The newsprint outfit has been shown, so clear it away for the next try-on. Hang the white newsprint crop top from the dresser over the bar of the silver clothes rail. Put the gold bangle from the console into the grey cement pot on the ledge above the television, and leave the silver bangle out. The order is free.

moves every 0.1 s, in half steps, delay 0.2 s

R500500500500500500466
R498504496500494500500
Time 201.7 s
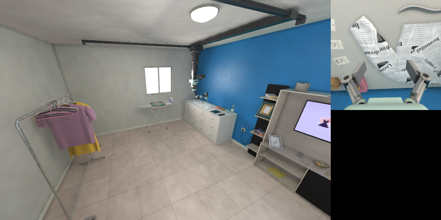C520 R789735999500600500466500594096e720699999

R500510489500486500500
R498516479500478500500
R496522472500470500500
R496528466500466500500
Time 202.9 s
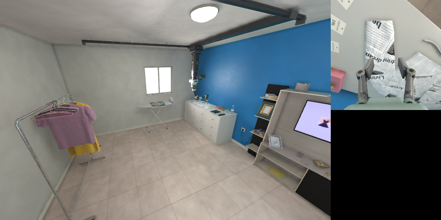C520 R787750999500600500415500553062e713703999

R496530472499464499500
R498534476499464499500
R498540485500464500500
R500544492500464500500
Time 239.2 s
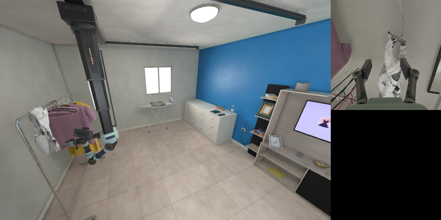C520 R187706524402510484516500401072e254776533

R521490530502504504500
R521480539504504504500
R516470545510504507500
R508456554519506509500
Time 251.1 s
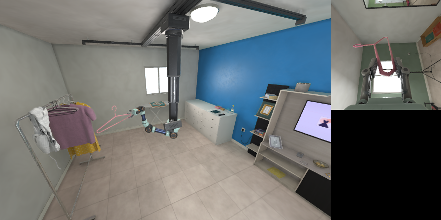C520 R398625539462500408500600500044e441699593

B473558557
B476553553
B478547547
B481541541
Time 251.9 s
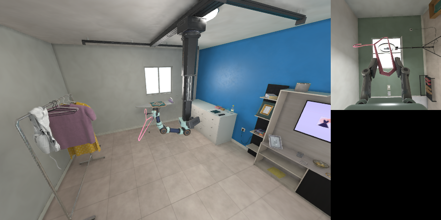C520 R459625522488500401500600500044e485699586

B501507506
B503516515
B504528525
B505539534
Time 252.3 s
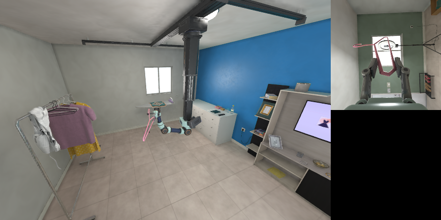C520 R465625520492500400500600500044e490699584

B506547542
B507554549
B507560554
B507564557
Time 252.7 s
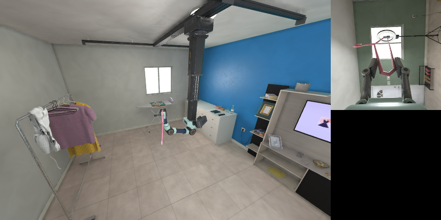C520 R497625508504500400500600500044e514699575

B507565559
B507565559
B507565559
B506561555
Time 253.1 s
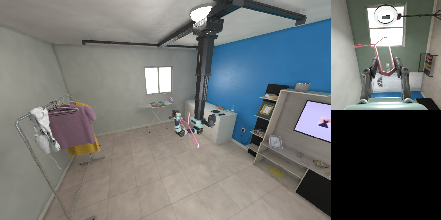C520 R545625499522500402500600500044e550699567

B506555550
B506547543
B505539536
B504530528
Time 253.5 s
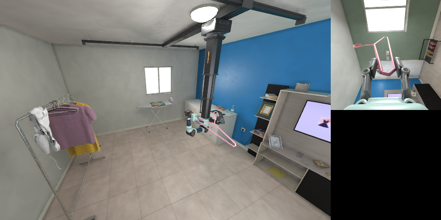C520 R589625498536500407500600500044e582699566

B503521520
B502511510
B502505505
B507508509
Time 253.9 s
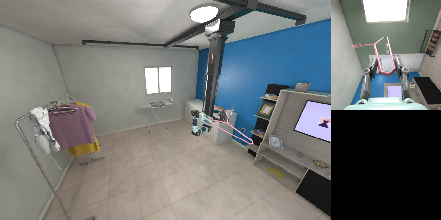C520 R606625500542500409500600500044e595699567

B514516518
B520525527
B526533536
B531539543
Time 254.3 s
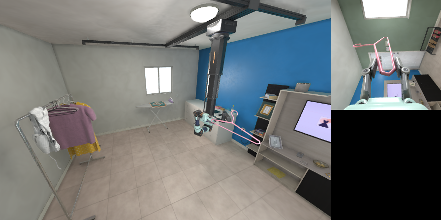C520 R621625497547500412500600500044e606699565

B534544548
B537548553
B539551556
B540552557
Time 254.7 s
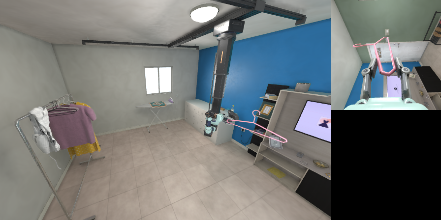C520 R665625495559500420500600500044e641699560

B540552557
B539551556
B536547552
B533542546
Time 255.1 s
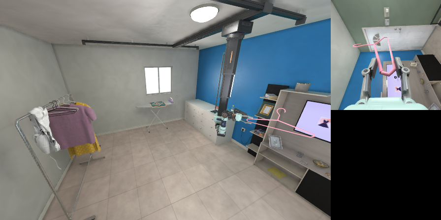C520 R717625501573500431500600500044e682699561

B529536540
B524530533
B517521524
B511513516
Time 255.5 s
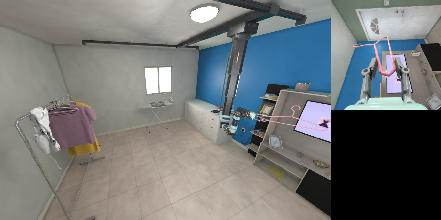C520 R755625512581500441500600500044e712699566

B505506508
B505503505
B512504511
B521510522
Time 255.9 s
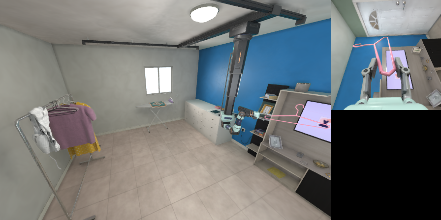C520 R763625515583500444500600500044e720699568

B528519532
B534527540
B540532547
B545533551
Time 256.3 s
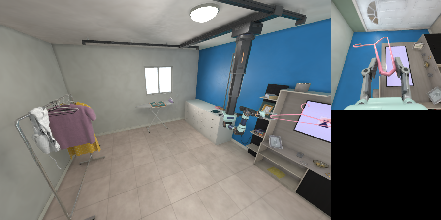C520 R789625521587500451500600500044e741699570

B550534555
B553533558
B557532559
B558529559
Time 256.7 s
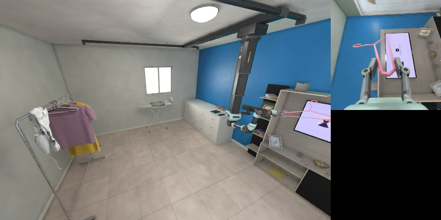C520 R835625539594500467500600500044e779699579

B557526556
B555522553
B549518547
B527511540
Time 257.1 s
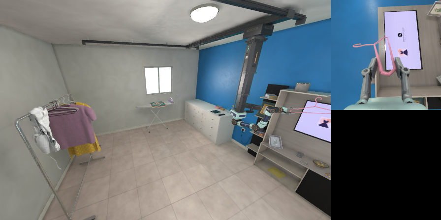C520 R883625562599500483500600500044e820699591

B506505532
B497503524
B498502515
hold
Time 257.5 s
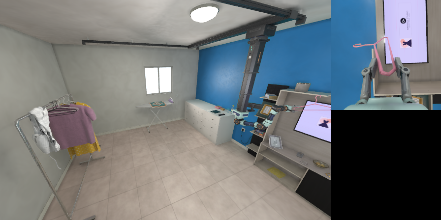C520 R900625574600501494499600500044e835699598

hold
hold
hold
R500504500
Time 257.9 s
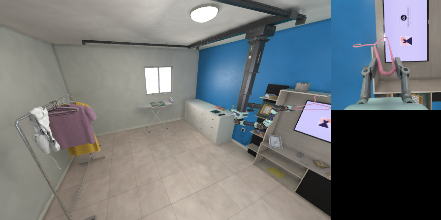C520 R901625575600500495500600500044e836699598

R501522496501502501500
R505544491502504504500
R508568488502506507500
R508584486502508510500
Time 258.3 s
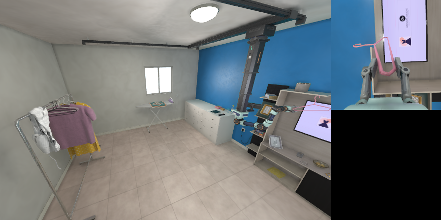C520 R901630575600502493498600501044e837703597

R509594484502508510500
R511600483503508511500
R511598483503510511500
R511600483503510511500
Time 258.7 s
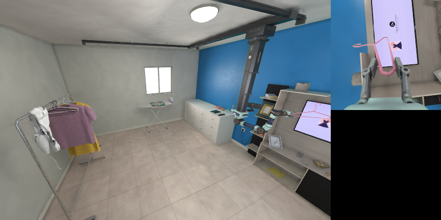C520 R903650571599510486491600503044e839719597

R509600484503508511500
R508600483502508513500
R509598481500510511500
R511598483502510510500
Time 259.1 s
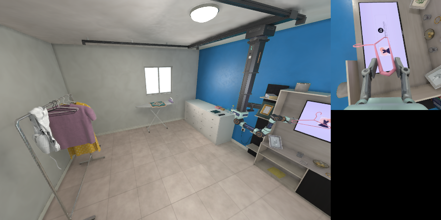C520 R905672567596519479482598506044e841735599

R512600484503510511500
R509596484503510511500
R508600483503510511500
R509596484503508511500
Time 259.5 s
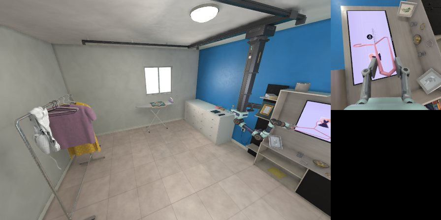C520 R908694564592527471474596509044e843750604

R509592484502508510500
R507586484502508510500
R505564488502506507500
R504542493502504504500
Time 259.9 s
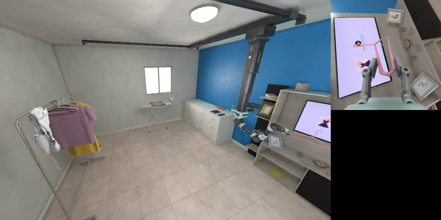C520 R909715560587535466467594513044e843763611

R503522497
R501506499500502500500
hold
hold
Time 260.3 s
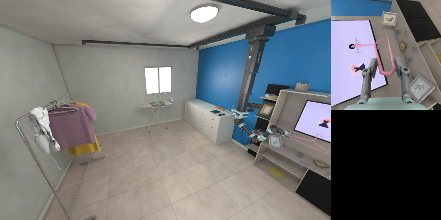C520 R910721559586538464465593515044e843766613

R501510499499496501500
R504522498499492504500
R510534498502488507500
R515542498502484510500
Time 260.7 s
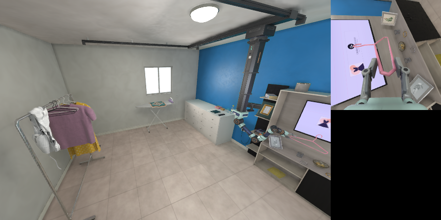C520 R910723559586539467463592513044e842766613

R518546498500484511500
R520550496500484511500
R521550498502484510500
R524548498502482510500
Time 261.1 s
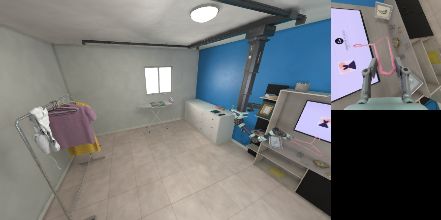C520 R914733558586547478454588509044e842766613

R528550499500482511500
R531550499500484511500
R534550499500484511500
R537550499500484511500
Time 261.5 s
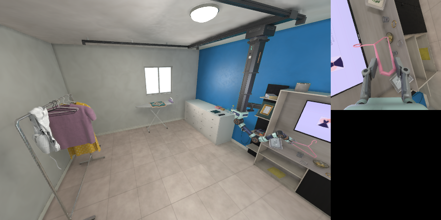C520 R920745558583555490445584504044e844765613

R537552499502484510500
R538552500502484510500
R540550501500484511500
R538544500500486508500
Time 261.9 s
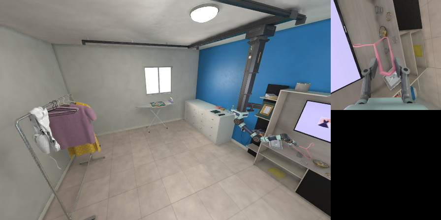C520 R929756558579562502438579497044e849760612

R530534500500490506500
R518522501500494506500
R510512501
hold
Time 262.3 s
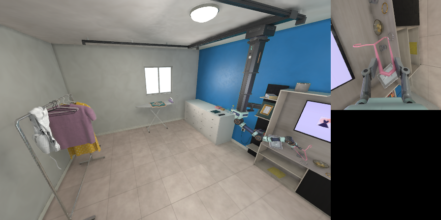C520 R935764558574567509434575492044e853754612

R500500500
hold
R500500500
R500512500
R501526499
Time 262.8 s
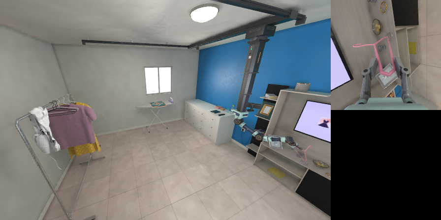C520 R936765558574567509434574492044e853754612

R501532499
R501530499
R501528499
R500524500
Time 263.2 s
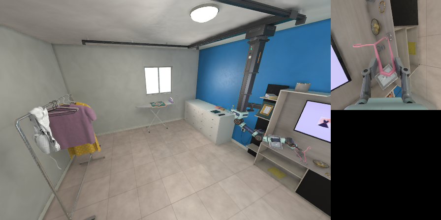C520 R936770558574567509434574492044e852756613

R500514500
hold
hold
hold
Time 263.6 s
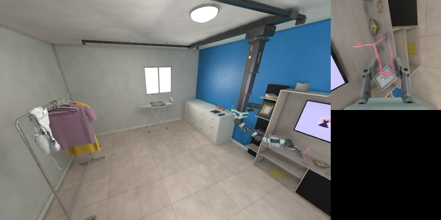C520 R936775558574567509434574492044e852758613

hold
R500502500
R500506500
R500508500
hold
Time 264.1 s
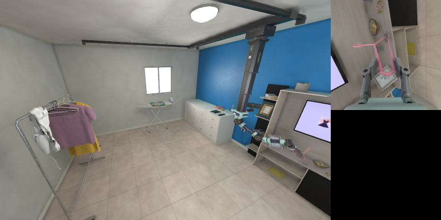C520 R936775558574566509434575492044e852758613

hold
hold
R514500505
R526500510
R532500510500498503500
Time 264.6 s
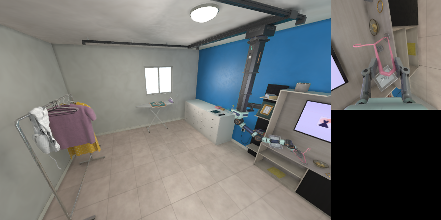C520 R936776558575566509435575492044e852758613

R529500510
R529500510
R530500512
R529500510
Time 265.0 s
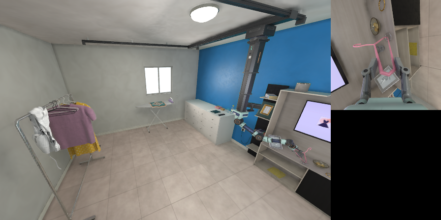C520 R943775560574566510434575491044e856754614

R524500509
R514500505
hold
R499502501499500501500
